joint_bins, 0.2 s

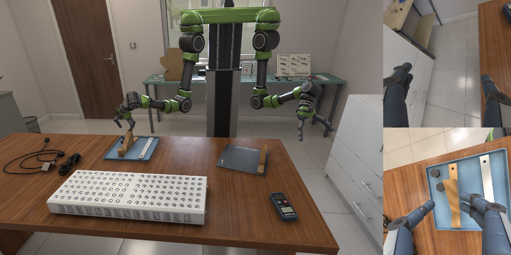R joints 47 10 105 -47 -87 -143, 296 -639 148, -29 -15 -95, 15 97 -20, 46, tips 0 -32 145, 12 31 146, -12 31 146. L joints 34 -3 125 37 -106 49, 491 400 183, 64 28 -72, -3 -92 -38, 126, tips 0 75 145, 12 -74 147, -12 -74 147. Torso joints 606. Base. Camera 1424 -205 704, -89 -2 -45, -1 100 -3

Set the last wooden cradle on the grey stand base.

130 123 125 128 135 133 94 128 128 128 128 128 128 128 128 128 128 128 128 128 128 128 255 128 128 128 128 128 128 128 128 128 128 128 128 128
